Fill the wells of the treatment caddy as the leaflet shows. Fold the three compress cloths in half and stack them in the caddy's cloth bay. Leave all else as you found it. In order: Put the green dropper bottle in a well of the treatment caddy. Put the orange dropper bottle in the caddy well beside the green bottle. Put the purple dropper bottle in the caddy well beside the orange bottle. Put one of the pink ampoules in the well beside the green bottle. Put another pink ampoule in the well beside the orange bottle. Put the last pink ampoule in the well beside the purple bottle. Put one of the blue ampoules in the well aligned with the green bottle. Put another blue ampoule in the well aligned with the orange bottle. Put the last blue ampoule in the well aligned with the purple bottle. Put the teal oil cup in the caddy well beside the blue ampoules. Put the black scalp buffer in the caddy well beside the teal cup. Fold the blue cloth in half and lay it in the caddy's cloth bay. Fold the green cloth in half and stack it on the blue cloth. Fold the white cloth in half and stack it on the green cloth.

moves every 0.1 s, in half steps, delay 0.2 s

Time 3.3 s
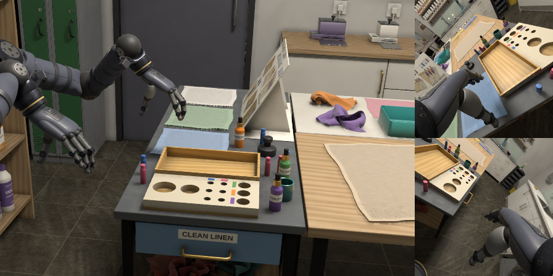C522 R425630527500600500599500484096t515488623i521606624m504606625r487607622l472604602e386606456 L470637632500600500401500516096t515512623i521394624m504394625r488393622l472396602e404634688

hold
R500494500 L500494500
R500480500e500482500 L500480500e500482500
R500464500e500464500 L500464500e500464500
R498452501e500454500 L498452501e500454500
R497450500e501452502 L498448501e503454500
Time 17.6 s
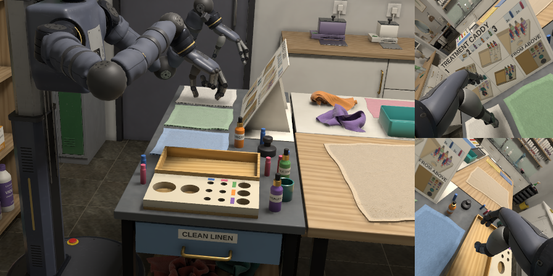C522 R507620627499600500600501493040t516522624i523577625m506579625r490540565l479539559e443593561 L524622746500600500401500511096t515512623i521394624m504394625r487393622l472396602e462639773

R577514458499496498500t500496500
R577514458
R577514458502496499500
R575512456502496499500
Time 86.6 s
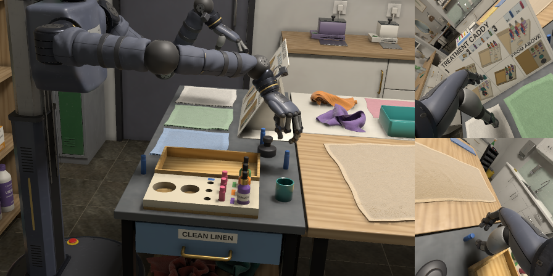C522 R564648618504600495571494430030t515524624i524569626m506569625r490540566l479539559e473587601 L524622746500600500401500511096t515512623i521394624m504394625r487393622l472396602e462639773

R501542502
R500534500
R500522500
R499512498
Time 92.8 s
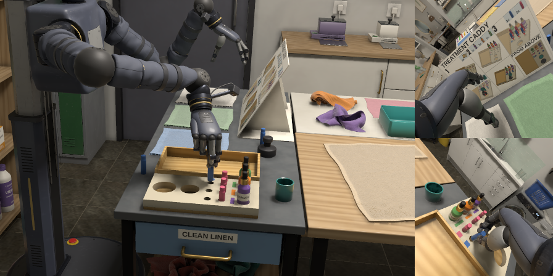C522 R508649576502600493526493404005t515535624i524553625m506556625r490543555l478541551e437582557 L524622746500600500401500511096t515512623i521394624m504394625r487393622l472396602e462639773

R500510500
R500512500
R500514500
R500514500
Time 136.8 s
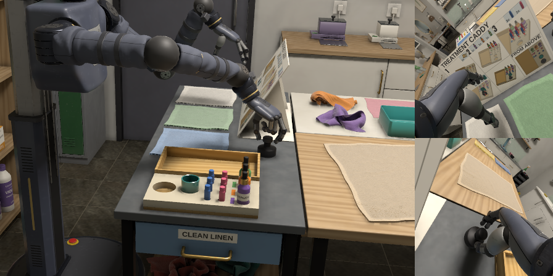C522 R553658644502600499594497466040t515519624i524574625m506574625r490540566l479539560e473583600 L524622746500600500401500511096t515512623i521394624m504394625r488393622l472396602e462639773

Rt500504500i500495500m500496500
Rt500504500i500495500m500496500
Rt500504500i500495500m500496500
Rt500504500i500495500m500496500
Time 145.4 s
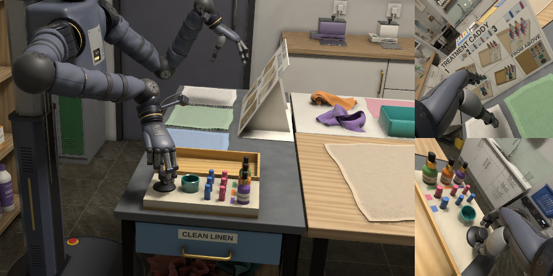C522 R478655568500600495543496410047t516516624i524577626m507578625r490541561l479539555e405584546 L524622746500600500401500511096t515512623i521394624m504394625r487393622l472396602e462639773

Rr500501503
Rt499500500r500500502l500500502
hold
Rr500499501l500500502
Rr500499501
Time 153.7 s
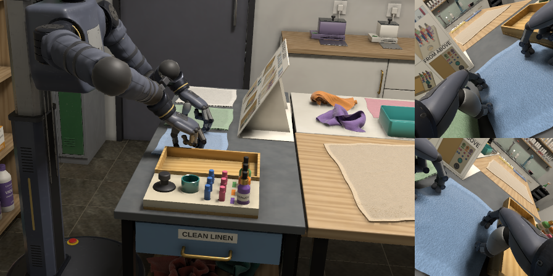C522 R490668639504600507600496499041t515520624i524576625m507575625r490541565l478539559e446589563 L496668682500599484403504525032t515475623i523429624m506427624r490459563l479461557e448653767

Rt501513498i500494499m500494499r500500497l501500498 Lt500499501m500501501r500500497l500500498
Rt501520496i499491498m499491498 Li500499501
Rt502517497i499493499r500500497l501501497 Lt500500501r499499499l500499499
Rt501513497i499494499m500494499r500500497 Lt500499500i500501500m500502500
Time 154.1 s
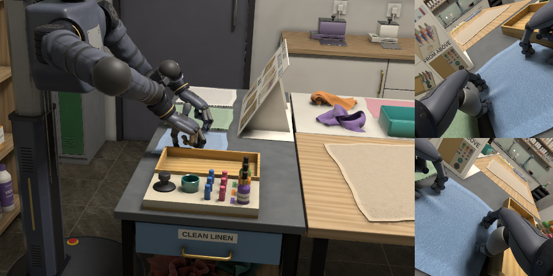C522 R490668639504600507600496499033t515524624i523571625m507572624r490541564l479539558e446590563 L496668682501599484403505525030t515474624i523430625m506428625r491459560l479460554e448653767

Rt500503500i500497500m500497500l501500498 L502504499r500499501l500500501
Rt499499501m500498501r500500497l500500498 Lt500497500i500502500m500502500r500500502l500501502e501494504
Rt499496502i501499501l500500498 Lt500492498i500504499m500504499
Rt499495502i501500501m500500501r500501497l500500498 Lt501486497i500506499m500507498r500500499l500500499
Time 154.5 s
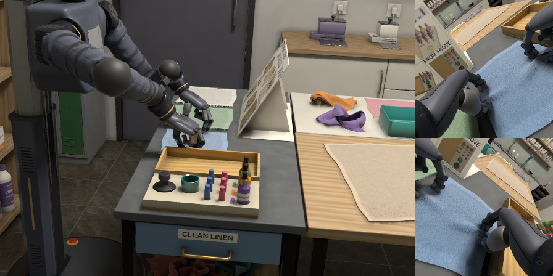C522 R490668639505600507600495499011t516539621i523565624m506565623r490541561l479540555e446590563 L496668682501599484403504525030t515475624i523430625m506429625r490459560l478460554e448653767

Rl500501498 Li500506499r500500497l501499498
Rt500496501r500501499l500501499 Lt501488497i500505499m500506499l501499498
Rt500495501r500500502l500500501 Lt501489497i499506499m500507499r500499498l501499498
Rt499494502i500500501m500500501r500499508l501498507 Lr500499498l500499498
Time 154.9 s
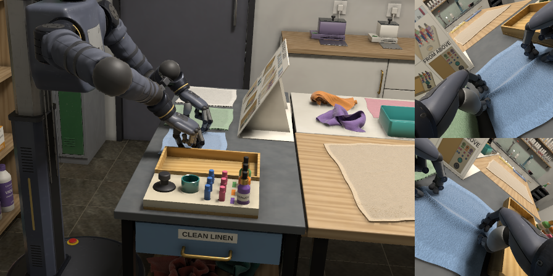C522 R490668639505600507600495499014t516536622i524565625m506565624r490541558l478541553e446589563 L496668682501599484403505525014t516464622i523436624m506434624r490459559l479460554e448652768

Rt500499500 Lt501491497i499506499m499507498
R501502502t500506499i499497499m500497499r500500502l500500502 L499502498t500494498r500499498
Rt500509498i499495499m500496499r500500497l500500497 Lt500497499i500504499m500504499
Rt500507499i500497499m500497499l501500497 Lt499501501i500501500m500502500l500500499
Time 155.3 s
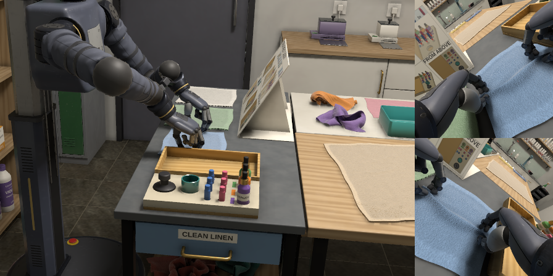C522 R490668639505600507600495499014t516535623i523564625m506564625r490540565l479539559e447589563 L496668682501599484403505525004t517457621i523439624m506438623r490458557l478459552e448652767

Rt500506498i500497499m500497499r500500497l501501498 Lt500500501i500502500
Rt501509497i500494498m500494498r500500497l501501498 Lt500495499i500504499m500505499
Rt501511496i499494498l500500498 Lt500492497i500506498m500506498
R500500500t501512495i499494498m500494498r500501497l500500498 Lt501490496i499508498m500508497
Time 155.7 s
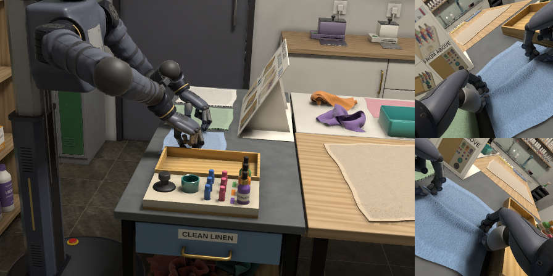C522 R491668639505600507600495499006t516540622i523561624m506562624r490541561l479540555e447590564 L496668682501599484403505525004t516458621i523440624m506438624r490457556l478458551e448652767

Rt501512495i499493498l500500498 Lt501489496
Rm500495498r500501498l500501498 Lm500508497
Rt501512495r499501498 Lt501488495i499507498m499508497
Rt501513495m499494498l500501499 Li499508498m499509497
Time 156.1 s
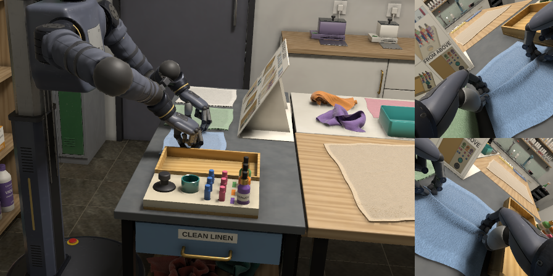C522 R490668639505600507600496499002t516542622i523559624m506559623r490541558l479540552e447590563 L496668682501599484403505525002t517457622i523441624m506439624r490457556l478459551e448652767

R501502502i499493498r499501499l500501499
Rr500501499 Li499508497
Ri499492498m500494498 L497504500t501487495m500509497
Rt501514495 Li499508497
Lm500509496
Rt501515494i499492497m500494498
Ri499491497m500493497 Lm499510496
hold
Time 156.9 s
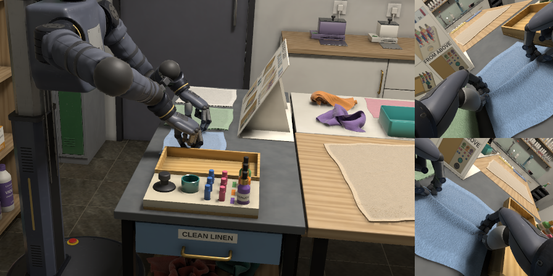C522 R490668639505600507600495499001t516542622i524559625m506558624r490543556l478541551e447590564 L496668682501599484403505525001t517457622i524442625m506440625r490457556l478459551e448652767

hold
R504500502501500492500t501513495i498492498m500494498r500500501l500500501
R508498501500500484500t500504498i499497499m500498499r500499504l500500503
R510498500499500480500t499494501i500501500m500503501r500498508l501498507
R507498499499500480500t499489501i500504500m500505501r500499506l500499505 Lt501487494
R503498500500500484500t498487502i500507501m500507502r500500503
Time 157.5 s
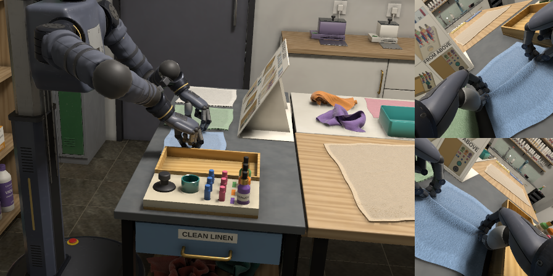C522 R492668639514599507599486499004t516540623i523559625m506559624r490541560l478541554e446592563 L496668682501599484403505525001t517457622i524442624m505440625r490457556l478459551e448652767

R501498502501500489500t499488502i500505501m500505501r500500502l500500502 Lm500509496
R504498502500500497500t499487501i500505500m500505500r500500502
R506500501501500504500t499488501
R507502499500500513500t499489501r500499501
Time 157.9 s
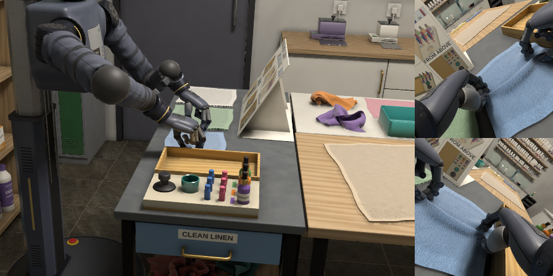C522 R493667640522597507598478499021t515530624i523565626m506565625r490541564l478540558e445594563 L496668682501599484403505525001t517457622i524442624m506441625r490457556l478459551e448652767

R504506499499500524500t500491501r500499501l501499501e515470509
R504508499500500531500
R506508501500500531500
R503506500501500520500t500496501
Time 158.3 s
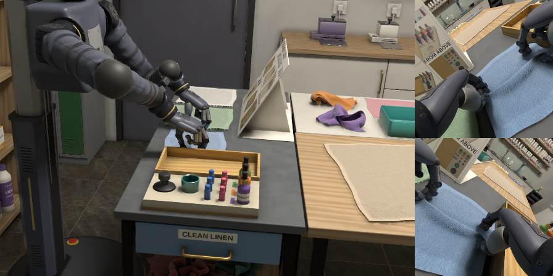C522 R494668639507600507600493499027t515525624i523568625m507568625r490540566l479539559e448589564 L496668682501599484403505525001t517457622i524442624m506441625r490457556l478459551e448652767

R498504501500500510500t500505499i500497499m500498499r500500499l500500499
R494504499t501515497i500494499m500494499r500500497l500500498
R493504501t502522494i499491498m499490497l501500497
R493504501t502518495i499491498r500500497
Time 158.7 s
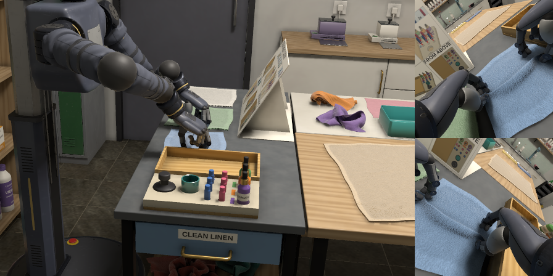C522 R494668640497600507600503499023t515528624i523566625m507566624r490540565l479539559e449587565 L496668682501599484403505525001t517457622i524442624m506441625r490457556l478459551e448652767

R493502501t501513496i499493498m500493498r500500497l501501497
R493502498500500497500i499494499m500494499r500500497
R493502498t500508497m500493498r500500497l500500498
R493502498t500509497i499492498r500501497l500500498
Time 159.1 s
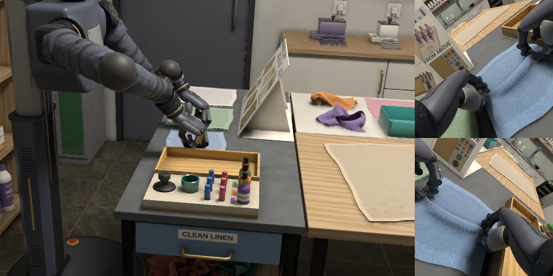C522 R493668640498600507600502499004t517541621i523561624m506560623r490540561l479540555e448587565 L496668682501599484403505525001t517457622i524442624m506441624r490457556l478459551e448652767

R493502501500500500500t500510497i499491498m500493498l500500498
R493502501m500493498r500501498l500501498
R492502499500500497500t500511496i499491497m499492498
R492502499t500512495i499490496m499491497r499501498l500501499
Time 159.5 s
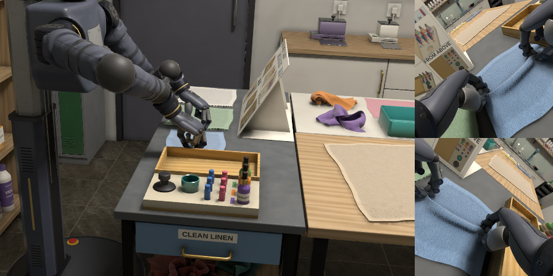C522 R492668640499600507600501499003t517541622i523560625m507559624r490541558l479540552e448588565 L496668682501599484403505525001t517457622i524442624m506441624r490457556l478459551e448652767

R492504499i499490497l500501499
R494504499r500501499
R494502499i499490497r500502499
Rt500513495
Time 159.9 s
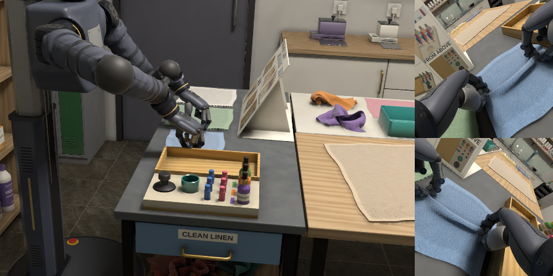C522 R491668640500600507600500499003t517541622i523559625m506558624r490542556l478541551e447588564 L496668682501599484403505525001t517457622i524442624m506441624r490457556l478459551e448652767

hold
R497504500i499490496
Rm500491497
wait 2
R497498500t500514495m499491496 L497498500
R497492500i498489497 L497492500
R497482500 L499484498
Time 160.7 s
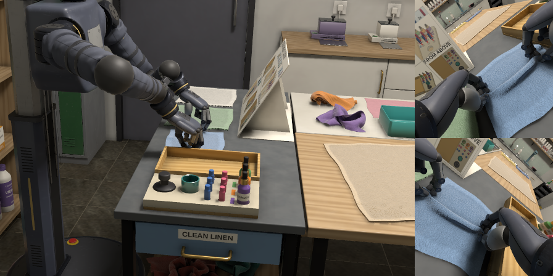C522 R491668640500600507600500499003t518541622i524559625m507558625r490543556l478541551e447588564 L496668682501599484403505525001t517457622i524442624m506441625r490457556l478459551e448652767

R500474500e499480498 L499474498
R500468500t500516494i498489496m500491496 L500466500
R500464500 L501462502
R500460500i498488496 L500460500
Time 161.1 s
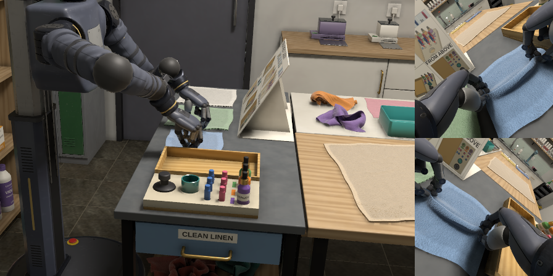C522 R491664640500600507600500499002t517540623i524558626m506556625r490543556l478541551e446585563 L496664682500599484403504525000t517457622i524442624m506441624r490457556l478459551e450651766

R502458499m499491496 L499460498
R500458500 L500460500
R500458500t500517493m499490495e492472496 L500458500
R503458500e493466498 L503458500
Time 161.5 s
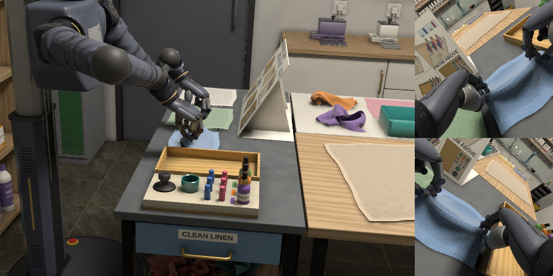C522 R491655640500600507600500499002t518540623i524558626m507556625r490543556l478541551e445580562 L496655682501599484403505525000t517457622i524443624m506441624r490457556l478459551e454649763

R503460500 L503460500
R507458499i498488495 L507458499
R509458498 L509458498
R515456496 L513456497
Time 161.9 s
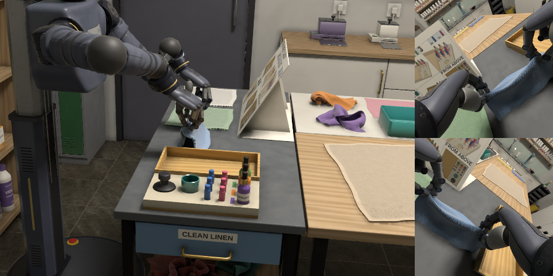C522 R491646640500600507600500499002t518540623i524558626m507556625r490543556l478541551e443574562 L496646682501599484403505525000t517457622i524443624m506441624r490457556l478459551e460647760

R519456498 L517456496
R519460498 L520460496
R517466499 L519464498e528476490
R516472497 L514472499
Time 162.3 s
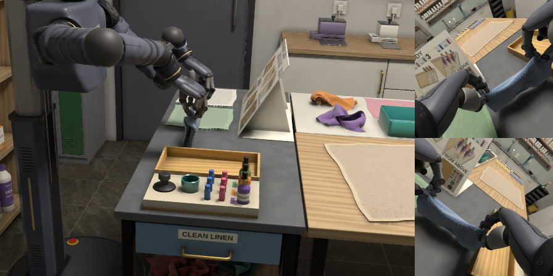C522 R494637639500600507600500499002t518540623i524558626m507556625r490543556l478541551e442570562 L500637681501599484403505525000t517457622i524443624m506441624r490457556l478459551e466642755

R512476498 L513476500
R509482498 L509482498
R506488498 L506488498
R504494499e500490503
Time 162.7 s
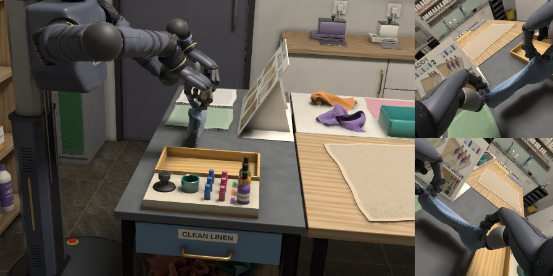C522 R497631639500600507600500499002t518540623i524558626m507556625r490543556l478541551e441568562 L503631681501599484403504525000t517457622i524443624m506441624r490457556l478459551e470639754

hold
hold
R498500501
hold
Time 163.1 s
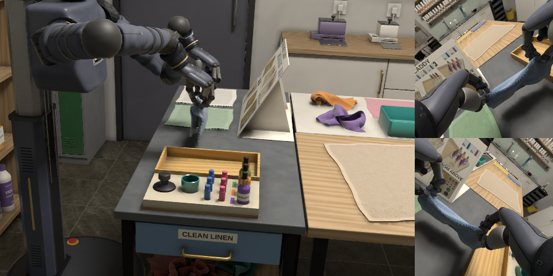C522 R498630638500600507600500499002t518540623i524558626m507556625r490543556l478541551e441567562 L503630680500599484403504525000t517457622i524443624m506441624r490457556l478459551e470638753

hold
hold
hold
hold
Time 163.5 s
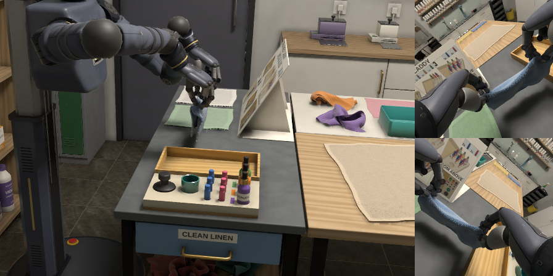C522 R498630638500600507600500499002t518540623i524558626m507556625r490543556l478541551e441567562 L503630680501599484403505525000t517457622i524443624m506441624r490457556l478459551e470638753

hold
hold
hold
hold
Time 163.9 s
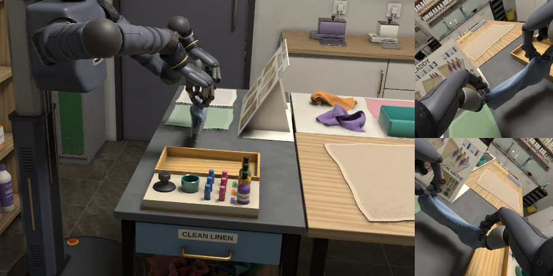C522 R498630638500600507600500499002t518540623i524558626m507556625r490543556l478541551e441567562 L503630680501599484403505525000t517457622i524443624m506441624r490457556l478459551e470638753

hold
hold
B500500494
B500500483
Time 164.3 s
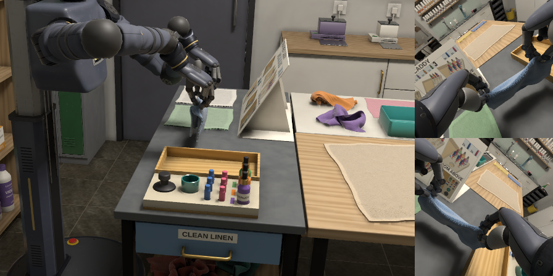C522 R498630638500600507600500499002t518540623i524558626m507556625r490543556l478541551e441567562 L503630680501599484403505525000t517457622i524443624m506441624r490457556l478459551e470638753

B500500468
R499500496 L499500496500502500500 B500500454
B500500442
R497500497 B500500433
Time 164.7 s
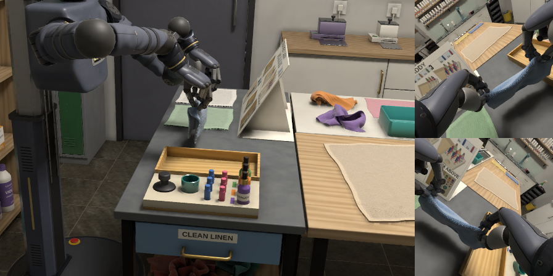C522 R495630632500600507600500492002t518540623i524558626m507556625r490543556l478541551e430567558 L503630673499599484405505531000t517457622i524443624m506441624r490457556l478459551e475638746

L499498498 B500500428
R497500500 B500500426
B500500426
B500500430
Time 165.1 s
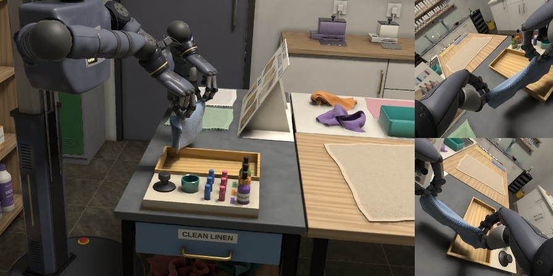C522 R481630610502600507596500472002t517540623i524558626m507556625r490543556l478541551e402567551 L498630649496599485414504550000t518457622i524442624m506442624r490457556l478459551e486638725

B500500436
B500500446
R501498502 B500500458
L503500503 B500500471
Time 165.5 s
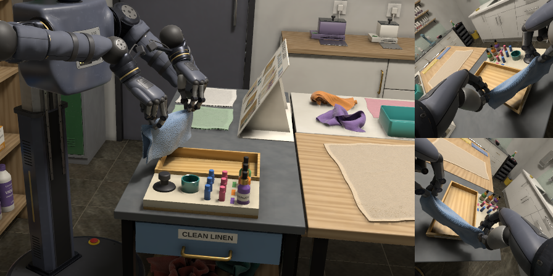C522 R464630592503600507589500454002t516540623i524558626m507556625r490543556l478541551e376567550 L488630627493599486426504567000t518457622i524442624m506442624r490457556l478459551e492638705

R503498503 B500500486
R504500505 L504500505
hold
hold
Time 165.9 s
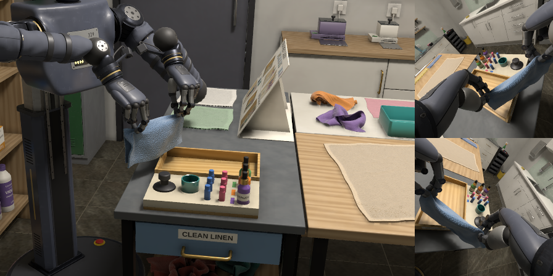C522 R457630586504600506585500447002t516540623i524558626m507556625r490543556l478541551e369567550 L483630619492599486431504572000t518457622i524442624m506443624r490457556l478459551e493638699

hold
hold
R500500500500502500500 L503500497500502500500
R504500502500504500500 L510500497500504500500
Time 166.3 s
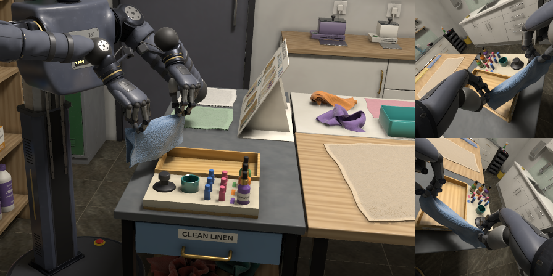C522 R457630587504600506585500448002t516540623i524558626m507556625r490543556l478541551e369567550 L484630620492599486430505572000t518457622i524442624m506443624r490457556l478459551e493638700

R507500502500508500500 L516500494500508500500
R508500501500512500500 L521498491500510500500
R511500501500514500500 L527498488500514500500
R513498503500516500500 L530500486500516500500
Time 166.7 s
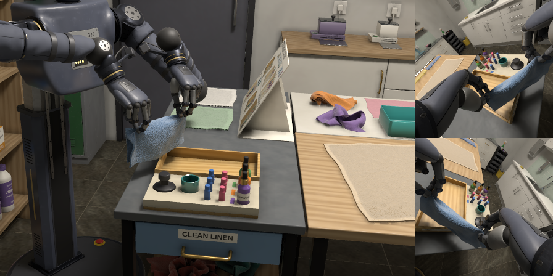C522 R458630587504600506583500444002t516540623i524558626m507556625r490543556l478541551e372566550 L486630619492599487434504575000t518457622i524442624m506443624r490457556l478459551e494637701

R515498503500518500500 L536500484500518500500
R518500503500522500500 L540500480498522501500
R519500505498524501500 L543500477497524500500
R522500505498524501500 L545500476499524498500
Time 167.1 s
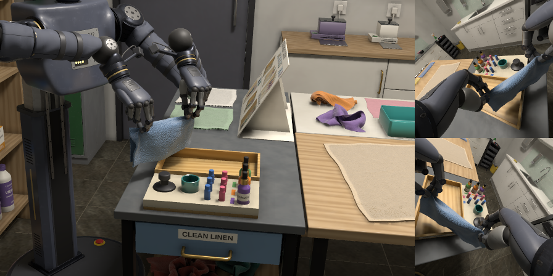C522 R461630587505600506575501434002t516540623i524558626m508556625r490543556l478541551e379565552 L493630616490599488443504582000t518457622i524442624m506443624r490457556l478459551e496635702

R524500507500524500500m498490495 L545498476500524500500
R524500507500526500500e548490517 L544498474500526500500
R524500507499526498500e548486520 L542500473500526500500
R524500507499526498500e548492520 L541500474497524500500
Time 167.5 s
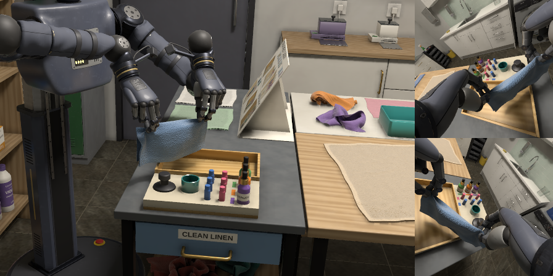C522 R466630588505600505562501421002t515540623i524558625m507556625r490543556l478541551e389564555 L503630610488599490460504591000t519457622i524442624m506443624r490457556l478459551e498631701

R525500508500524500500t503517493 L541500474497524500500
R526500510500524500500 L540498473500524500500
R528500508498526501500 L540500473500524500500
R528498508498526501500 L538500471500526500500
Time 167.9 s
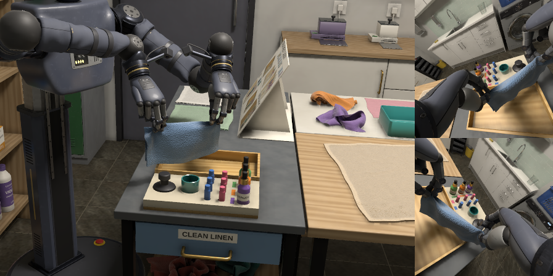C522 R472630590506600504546500411002t514540623i524558625m506556625r490543556l478541551e399563559 L511630605486599492478504597000t519457622i524442625m506444624r490457556l478459551e500626697

R529498510500524500500 L538500471499526498500
R529500510500524500500 L537498472499524498500
R530500509500526500500 L537500472500524500500
R530500509500526500500 L534498472500524500500
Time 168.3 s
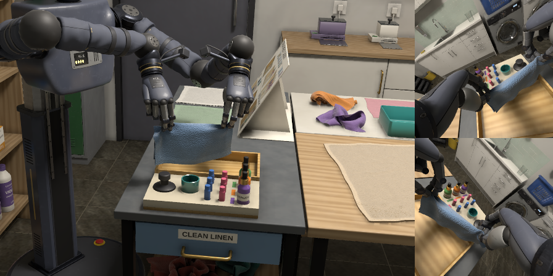C522 R478630592507600502529500404001t513540623i524557625m506556625r490543556l478541551e409564565 L520630599485599495496504600000t520457622i524442625m505444623r490457556l478459551e501618689

R526500510500522500500 L525500474499524498500t498487495i498509497
R519502510500520500500e529500526 L521500478499522498500
R513502510500518500500 L514502483499518498500
R511502507499514498500 L510504484499514498500t498487495m500506498
